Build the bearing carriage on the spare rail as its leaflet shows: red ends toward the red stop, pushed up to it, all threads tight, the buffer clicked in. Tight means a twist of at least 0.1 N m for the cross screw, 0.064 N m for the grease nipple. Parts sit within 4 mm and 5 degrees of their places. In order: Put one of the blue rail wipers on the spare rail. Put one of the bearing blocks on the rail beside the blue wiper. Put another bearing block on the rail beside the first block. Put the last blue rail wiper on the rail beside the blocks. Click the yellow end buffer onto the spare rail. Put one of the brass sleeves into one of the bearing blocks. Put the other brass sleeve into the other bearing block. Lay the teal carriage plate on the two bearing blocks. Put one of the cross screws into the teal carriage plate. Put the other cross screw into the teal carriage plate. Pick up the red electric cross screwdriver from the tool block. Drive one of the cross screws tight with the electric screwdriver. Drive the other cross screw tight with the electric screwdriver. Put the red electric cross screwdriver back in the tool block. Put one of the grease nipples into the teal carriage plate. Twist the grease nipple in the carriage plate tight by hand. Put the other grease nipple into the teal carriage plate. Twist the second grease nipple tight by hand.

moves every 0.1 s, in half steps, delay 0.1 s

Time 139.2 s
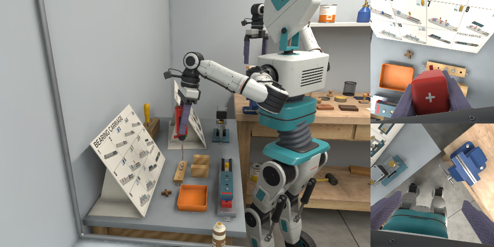C520 R599563660500600500583500556128e667510687 L492605517480598497484500599042e569567491

B500500456
B500500469
L501498499 B500500484
R499500499 L501498496
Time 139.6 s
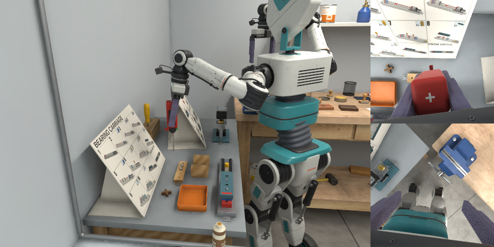C520 R606563663500600500588500547128e677510683 L485605531480598499494500600042e559567498

hold
hold
L501498501
hold
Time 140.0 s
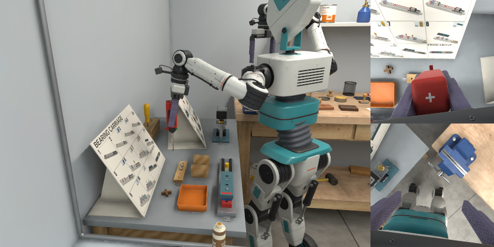C520 R606563662500600500588500547128e676510683 L485605531480598499494499600042e560568498

hold
hold
L494490520
L487480544500502500500
L479470568500504500500
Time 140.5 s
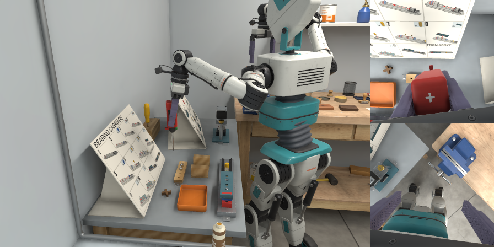C520 R606563662500600500588500547128e676510683 L484604534479598499494499600042e556566498

L472462583500504500500e429460524
L470460593500504500500e429446530
L470460596500506500500e437432536
L469458594501506501500e440430544
